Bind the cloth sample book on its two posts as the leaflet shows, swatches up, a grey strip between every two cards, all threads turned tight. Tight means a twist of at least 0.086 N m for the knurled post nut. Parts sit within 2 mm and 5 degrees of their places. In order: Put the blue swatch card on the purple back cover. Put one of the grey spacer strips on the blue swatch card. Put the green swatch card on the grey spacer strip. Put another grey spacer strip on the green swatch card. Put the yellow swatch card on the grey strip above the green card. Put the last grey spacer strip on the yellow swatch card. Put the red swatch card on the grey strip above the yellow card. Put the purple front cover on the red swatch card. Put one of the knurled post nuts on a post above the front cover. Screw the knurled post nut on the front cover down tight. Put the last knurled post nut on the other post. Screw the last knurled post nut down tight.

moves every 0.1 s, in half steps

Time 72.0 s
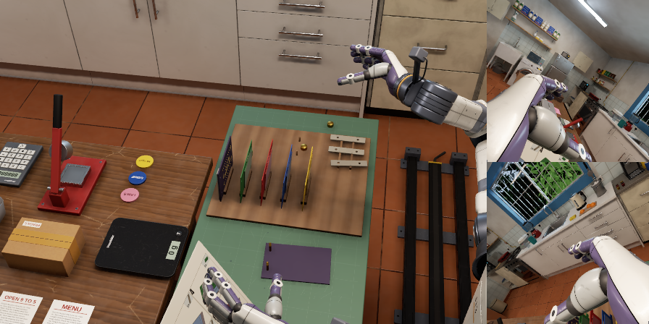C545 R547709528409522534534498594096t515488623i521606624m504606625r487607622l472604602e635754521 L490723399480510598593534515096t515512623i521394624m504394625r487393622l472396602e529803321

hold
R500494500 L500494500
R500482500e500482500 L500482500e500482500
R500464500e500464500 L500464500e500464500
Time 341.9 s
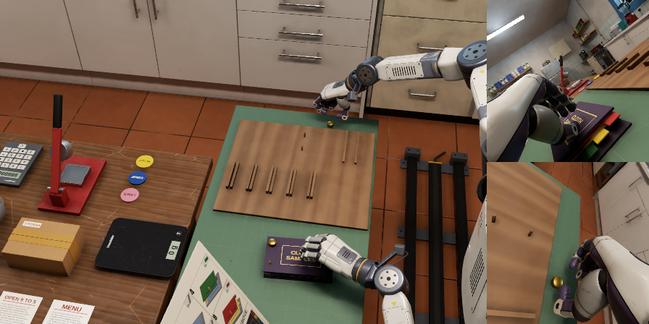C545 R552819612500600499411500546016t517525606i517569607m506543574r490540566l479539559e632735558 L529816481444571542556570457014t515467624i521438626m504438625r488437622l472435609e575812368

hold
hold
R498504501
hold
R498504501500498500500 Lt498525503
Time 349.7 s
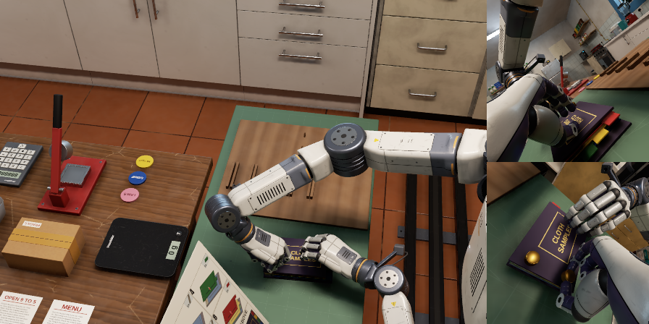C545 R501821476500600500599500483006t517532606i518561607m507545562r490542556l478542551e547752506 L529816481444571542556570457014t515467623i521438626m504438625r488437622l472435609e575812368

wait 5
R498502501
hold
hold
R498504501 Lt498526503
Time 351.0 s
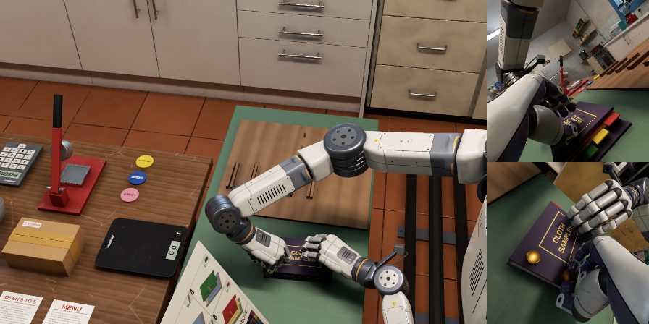C545 R502822476500600500599500484006t517532606i518561608m507545562r490542556l478542551e547753506 L529816481444571542556570457014t515467624i521438626m504438625r488437622l472435609e575813368

hold
R497502502
hold
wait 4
R497502502499526498500t500506497i502491495r500501500
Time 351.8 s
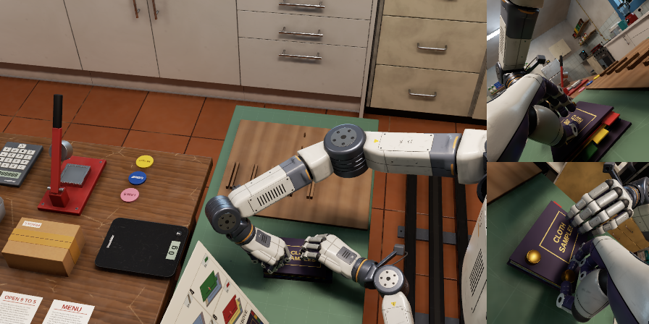C545 R502822476500600500599500484006t517532606i518561608m507545562r490542556l478542551e547753506 L529816481444571542556570457014t515467623i521438626m504438625r488437622l472435609e575813368

R495502503499554498500i502490495
R495502503500578500500t500507497
R495504503500592500500e537510564
R495504503500602500500
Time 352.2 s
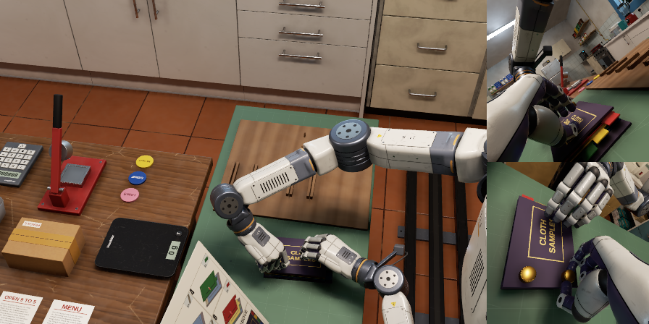C545 R501822476500600501584500446006t517532606i518561608m507545562r490543556l478542551e552755514 L529816481444571542557570457014t515467623i521438626m504438625r488437622l472435609e575813368

R495504503500602500500
R495504503498602501500 Lt498525503
R496504505498604501500e573502582
R496504505498602501500
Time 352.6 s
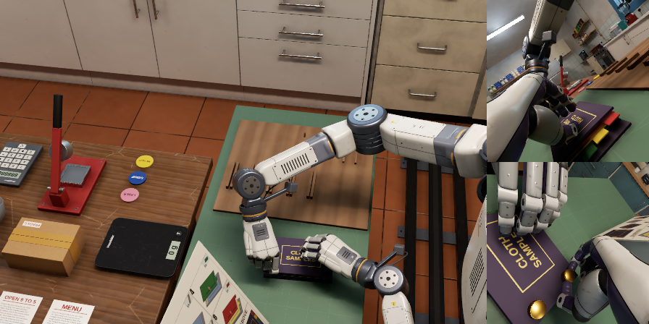C545 R501822477501600501517501402006t517532606i518561607m507545562r490543556l478542551e565757531 L529816481444571542556570457014t515467624i521438626m504438625r488437622l472435609e575813368

R496504505498600501500
R496504505498594501500
R498504504500588500500e543476540
R498504504500582500500 Lt498525502
